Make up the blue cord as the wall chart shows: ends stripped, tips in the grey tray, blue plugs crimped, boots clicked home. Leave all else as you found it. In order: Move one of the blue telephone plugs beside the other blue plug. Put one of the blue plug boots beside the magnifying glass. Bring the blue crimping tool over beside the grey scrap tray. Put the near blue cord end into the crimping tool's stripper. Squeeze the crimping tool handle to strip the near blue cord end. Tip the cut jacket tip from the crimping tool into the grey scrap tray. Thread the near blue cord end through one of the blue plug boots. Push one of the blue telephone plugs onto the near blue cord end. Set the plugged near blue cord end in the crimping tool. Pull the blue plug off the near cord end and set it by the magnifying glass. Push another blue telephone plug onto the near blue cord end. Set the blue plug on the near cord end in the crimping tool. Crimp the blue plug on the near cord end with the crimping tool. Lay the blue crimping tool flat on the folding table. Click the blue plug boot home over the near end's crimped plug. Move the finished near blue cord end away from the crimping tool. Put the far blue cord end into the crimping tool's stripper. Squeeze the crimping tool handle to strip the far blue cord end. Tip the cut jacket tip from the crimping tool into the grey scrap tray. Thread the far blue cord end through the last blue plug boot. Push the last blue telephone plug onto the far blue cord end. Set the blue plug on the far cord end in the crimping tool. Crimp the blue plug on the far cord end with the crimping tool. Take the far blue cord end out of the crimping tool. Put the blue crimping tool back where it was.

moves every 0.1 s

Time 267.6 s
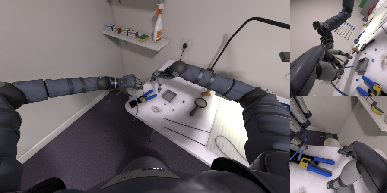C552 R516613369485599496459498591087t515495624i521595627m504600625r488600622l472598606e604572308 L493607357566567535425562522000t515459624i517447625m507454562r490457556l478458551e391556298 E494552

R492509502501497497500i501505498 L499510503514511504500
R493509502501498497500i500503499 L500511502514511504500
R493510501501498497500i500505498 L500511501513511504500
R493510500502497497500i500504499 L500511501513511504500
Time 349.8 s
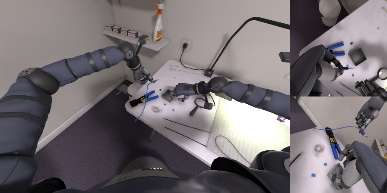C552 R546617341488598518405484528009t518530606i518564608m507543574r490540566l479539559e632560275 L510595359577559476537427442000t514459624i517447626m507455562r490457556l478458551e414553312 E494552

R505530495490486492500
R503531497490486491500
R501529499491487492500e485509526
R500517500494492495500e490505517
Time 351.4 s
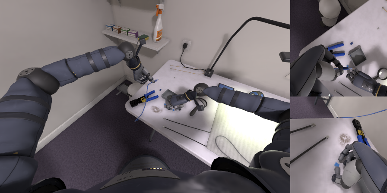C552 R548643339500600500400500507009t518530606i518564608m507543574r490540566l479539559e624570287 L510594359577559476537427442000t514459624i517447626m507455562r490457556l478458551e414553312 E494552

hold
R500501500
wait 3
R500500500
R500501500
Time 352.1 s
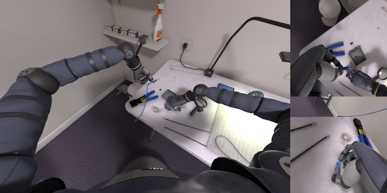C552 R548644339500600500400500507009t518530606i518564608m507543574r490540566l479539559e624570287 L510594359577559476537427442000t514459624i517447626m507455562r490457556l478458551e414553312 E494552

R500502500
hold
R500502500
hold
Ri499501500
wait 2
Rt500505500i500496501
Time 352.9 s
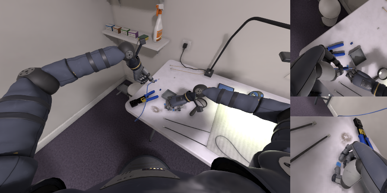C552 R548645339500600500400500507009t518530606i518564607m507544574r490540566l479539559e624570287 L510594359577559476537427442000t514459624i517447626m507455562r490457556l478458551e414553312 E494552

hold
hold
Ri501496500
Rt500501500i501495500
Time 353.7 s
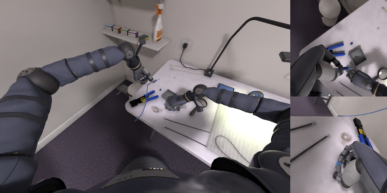C552 R548645339500600500400500507000t518535606i519558607m507544574r490540566l479539559e624570287 L510594359577559476537427442000t514459624i517447626m507454562r490457556l478458551e414553312 E494552

Rt500501499l501500497
Rt500503499m500500497r500500497
Ri500497499m500500497r500500497l501501498
Rm500500497l500500498
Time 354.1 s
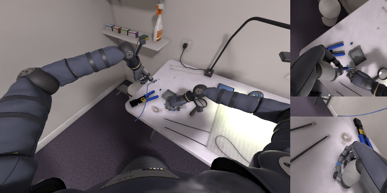C552 R548645339500600500400500507000t517535606i519557607m507544570r490540562l479540556e624570287 L510594359577559476537427442000t514459624i517447626m507455562r490457556l478458551e414553312 E494552

R500498500m500500497r500500497l500500498
R500495500t501503499m500500497l500500498
R500493500m500500497r500501498l500501498
R500491499
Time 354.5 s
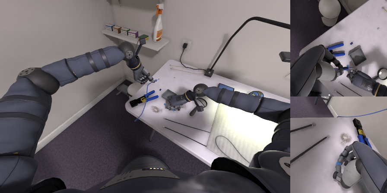C552 R548643339500600500400500507000t518535606i519556607m507544566r490540559l479540553e624570287 L510594359577559476537427442000t514459624i517447626m507455562r490457556l478458551e414553312 E494552

R500489500
R500486500t500503499i501496499m500501499r499501499l500501499
R500488500
R500494500
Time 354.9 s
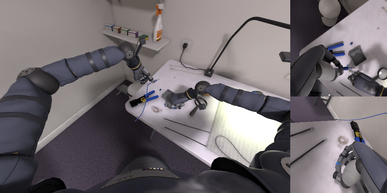C552 R548638339500600500400500507000t518535606i519556608m507545564r490541558l478541552e625568286 L510594359577559476537427442000t514459624i517447626m507455562r490457556l478458551e414553312 E494552

hold
hold
R500500500t500505498i500495497r500501500
Rt501507497i501494496r500502499
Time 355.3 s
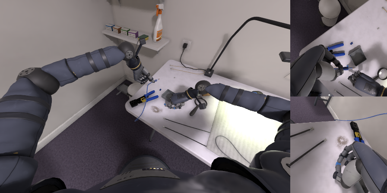C552 R548637339500600500400500507000t517535606i519556608m507545564r490541558l478542552e625568286 L510594359577559476537427442000t514459624i517447626m507455562r490457556l478458551e414553312 E494552

Ri501493496m500500499l500500499
Rr500501499
hold
Rr500500499
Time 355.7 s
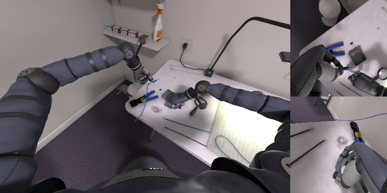C552 R548637339500600500400500507000t518535606i519556608m507545563r490543557l478542551e625568286 L510594359577559476537427442000t514459624i517447626m507455562r490457556l478458551e414553312 E494552

R500497500501501500500
R500485501504506503500
R501473502508512507500
R501468503509514509500
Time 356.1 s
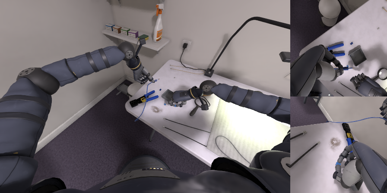C552 R548630340494599508402492519000t518535606i519556608m507545563r490543556l478542551e628565281 L510594359577559475537427442000t514459624i517447626m507455562r490457556l478458551e414553312 E494552

R500467506509514509500
R500468510510514508500
R499470513510514508500
R498472514509514509500
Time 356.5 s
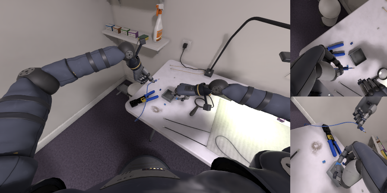C552 R547616345485596525410476537000t518535606i519556608m507545563r490543556l478542551e633560273 L510594359577559475537427442000t514459624i517447626m507455562r490457556l478458551e414553312 E494552

R497472516510514509500
R497474518510514508500
R495475520510514508500
R493477521510514509500
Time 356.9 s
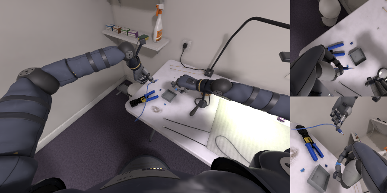C552 R545604354480588542423459550000t518535606i519556608m507545563r490543556l478542551e633559271 L510594359577559476537427442000t514459624i517447626m507455562r490457556l478458551e414553312 E494552

R491479521509514509500
R488480521509514509500
R485481521510514508500
R480484519511514508500e485533518
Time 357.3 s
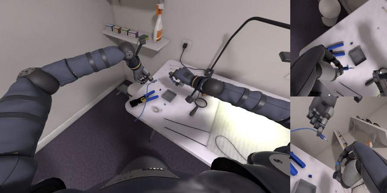C552 R539595363480579558440443557000t518535606i519556608m507545563r490543556l478542551e630567275 L510594359577559476537427442000t514459624i517447626m507454562r490457556l478458551e414553312 E494552

R475488516511515509500
R470495507510515509500
R469501498509514508500
R474502494506509505500
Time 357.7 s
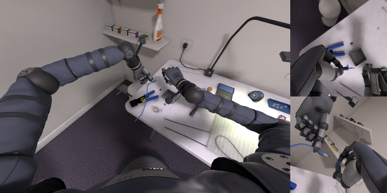C552 R527593366483568571461429558000t518535606i519556608m507545563r490543556l478542551e619586283 L510594359577559476537427442000t514459624i517447626m507455562r490457556l478458551e414553312 E494552

R482503493
R491502496
R497501498 L500500500
hold
hold
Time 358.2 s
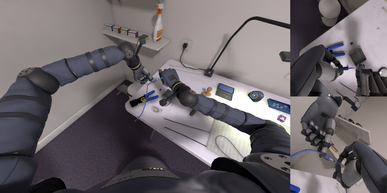C552 R524594364484567573462428558000t518535606i519556608m507545563r490543556l478542551e615592285 L510594359577559476537427442000t514459624i517447626m507455562r490457556l478458551e414553312 E494552

R498499500501498499500
R496499499501498498500
R497499499500499498500
hold
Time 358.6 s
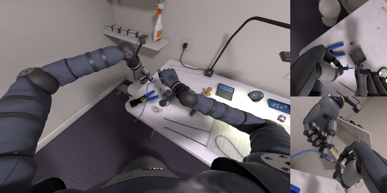C552 R522593364484567573459429557000t518535606i519556608m507545563r490543556l478542551e614592285 L510594359577559476537427442000t514459624i517447626m507455562r490457556l478458551e414553312 E494552

R500499500500499500500
hold
R500500500
hold
hold
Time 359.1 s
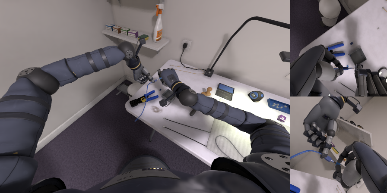C552 R522593364484567573458429556000t518535606i519556608m507545563r490543556l478542551e615591285 L510594359577559476537427442000t514459624i517447626m507455562r490457556l478458551e414553312 E494552

R499499500
hold
R498500500
R497501499
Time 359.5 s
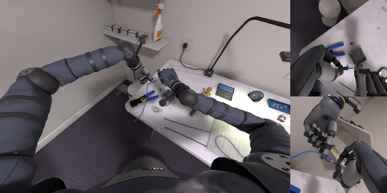C552 R522593364484567573458429556000t518535606i519556608m507545563r490543556l478542551e614592285 L510594359577559476537427442000t514459624i517447626m507455562r490457556l478458551e414553312 E494552

R497501499
R497500498
R497500498
hold
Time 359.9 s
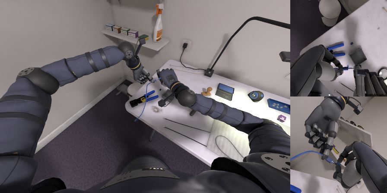C552 R521593364484567573458429556000t517535606i519556608m507545563r490543556l478542551e614592286 L510594359577559476537427442000t513459624i517447626m507455562r490457556l478458551e414553312 E494552

hold
hold
R501500500
R502500501
R503499501
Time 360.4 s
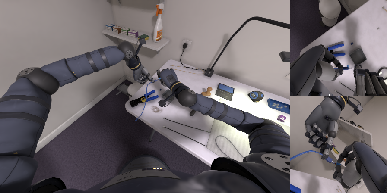C552 R521593364484567573458429556000t517535606i519556608m507545563r490543556l478542551e614592286 L510594359577559476537427442000t513459624i517447626m507455562r490457556l478458551e414553312 E494552

R503499501
hold
hold
hold
R502500500t500507497i502492495
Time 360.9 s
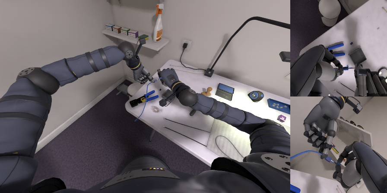C552 R522593364484567573458429556000t518535606i519556608m507545563r490543556l478542551e614592285 L510594359577559476537427442000t514459624i517447626m507455562r490457556l478458551e414553312 E494552

R503499500
R504499500
R504499500
hold
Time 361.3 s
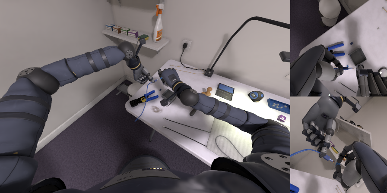C552 R524593364484567573458429556000t517535606i520555608m507545563r490543556l478542551e616591284 L510594359577559476537427442000t514459624i517447626m507455562r490457556l478458551e414553312 E494552

hold
hold
R516502499494498498500
R531505496487497495500
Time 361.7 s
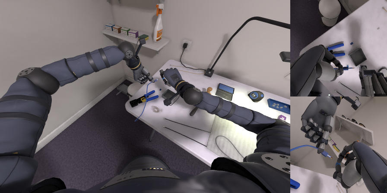C552 R529594364484572568456433560000t517535606i520555608m507545563r490543556l478542551e619588283 L510594359577559475537427442000t514459624i517447626m507455562r490457556l478458551e415553311 E494552

R533511488485496495500
R526519480485496495500
R520523476485496495500
R516525476485496495500
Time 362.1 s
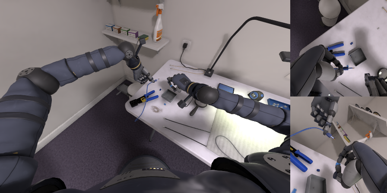C552 R539603355487586549448452570000t517535606i520555608m507545563r490543556l478542551e629573276 L510594359577559476537427442000t514459624i517447626m507455562r490457556l478458551e414553312 E494552

R513528476484496494500
R511530477484495495500
R510531479485495495500
R508533480485496494500
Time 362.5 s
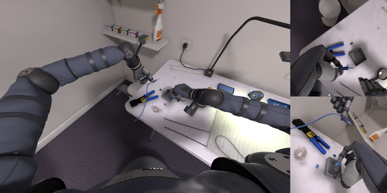C552 R544617344492596528440473575000t517535606i520555608m507545563r490543556l478542551e632567272 L510594359577559476537427442000t514459624i517447626m507455562r490457556l478458551e414553312 E494552

R506535483485496494500e499499504
R505537486484496495500
R503538490484496495500
R501538494486496495500
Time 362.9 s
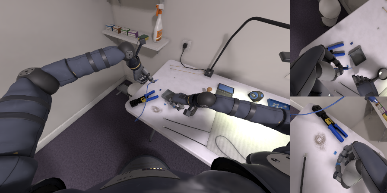C552 R546634338498600504434496575000t517535606i520555608m507545563r490543556l478542551e630569275 L510594359577559476537427442000t514459624i517447626m507455562r490457556l478458551e414553312 E494552

R500530498492497497500t502507497
R500521499497499499500
R500513499
R501509499
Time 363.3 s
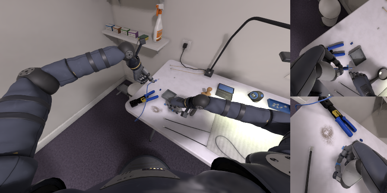C552 R546642337500600499432501574000t518535607i520555607m507545563r490543556l478542551e628573277 L510594359577559476537427442000t514459624i517447626m507455562r490457556l478458551e414553312 E494552

R500506500
hold
R500501500
R500501500
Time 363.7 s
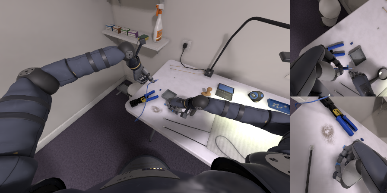C552 R546643337500600499432500574000t518535607i520555607m507545563r490543556l478542551e628574277 L510594359577559476537427442000t514459624i517447626m507455562r490457556l478458551e414553312 E494552

hold
hold
Rt500506498i500495497
Rt500502499i500498499
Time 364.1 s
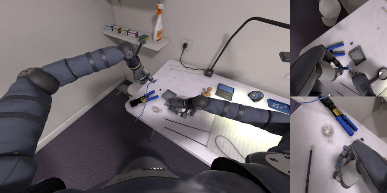C552 R546644337500600499432500574000t518535607i519555607m507545563r490543556l478542551e628574277 L510594359577559476537427442000t514459624i517447626m507455562r490457556l478458551e414553312 E494552

Rt500499500i500501500
Rt500498500i500502500
Rt500496500i500504500
Rt500495501i500505500
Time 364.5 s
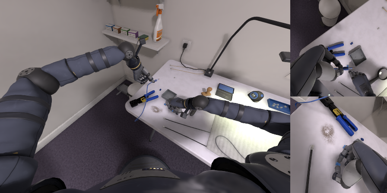C552 R546644337500600499432501574004t518532607i519558607m507545563r490543556l478542551e628574277 L510594359577559476537427442000t514459624i517447626m507455562r490457556l478458551e414553312 E494552

Rt500497500i499506500m500499505r500499502l501498502
Rm500500506r500498506l501497503
Rm500500506r500499504l501499505
Ri499501500m499500506l500500504
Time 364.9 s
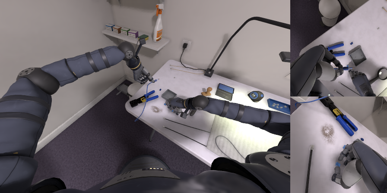C552 R546644337500600499432501574008t518530607i518563607m507544570r490541561l479539555e628574277 L510594359577559476537427442000t514459624i517447626m507454562r490457556l478458551e414553312 E494552

Rr500500502l500499503
Rm500500503l500499503
Rr500500502
R500499500m500500501r500500502
R500494500r500500502l501501501
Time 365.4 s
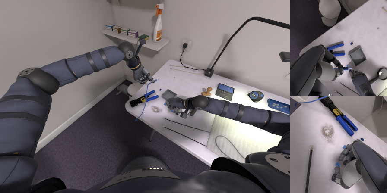C552 R546644337500600499432501574008t518530607i518564607m506544574r490541564l478538559e628574277 L510594359577559476537427442000t514459624i517447626m507455562r490457556l478458551e414553312 E494552

R500486500r500500502
R500473500
R500465500r500499501
R500475499
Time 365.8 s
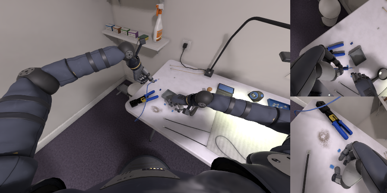C552 R546633337500600500432500574008t518530607i518564607m506544574r490541566l479539560e629570277 L510594359577559476537427442000t514459624i517447626m507454562r490457556l478458551e414553312 E494552

hold
hold
hold
hold
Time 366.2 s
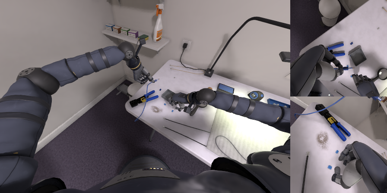C552 R546631337500600499432501574008t518530607i518564608m506544574r490540566l479539560e629569276 L510594359577559476537427442000t514459624i517447626m507455562r490457556l478458551e414553312 E494552

Ri500500501
Rt500498504i499504506
Rt500487514i497516515
Rt501474517i497531515
Rt498466511i499534507
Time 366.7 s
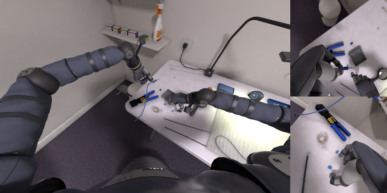C552 R546631337500600499432501574042t518510623i514590625m506544574r490540566l479539560e629569276 L510594359577559476537427442000t514459624i517447626m507455562r490457556l478458551e414553312 E494552

Rt499472502
Rt497485499i501509499
Rt498494499
hold
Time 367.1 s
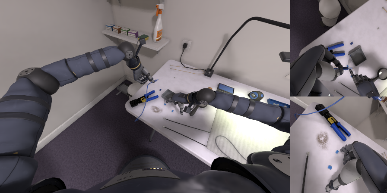C552 R546631337500600499432500574071t515488623i515606624m506544574r490540566l479539560e629569276 L510594359577559476537427442000t514459624i517447626m507455562r490457556l478458551e414553312 E494552

hold
R506483507494505500500t500504501i500496501
R511467514488510501500t500512501i500489501
R510461518485512501500t500515501i500488501
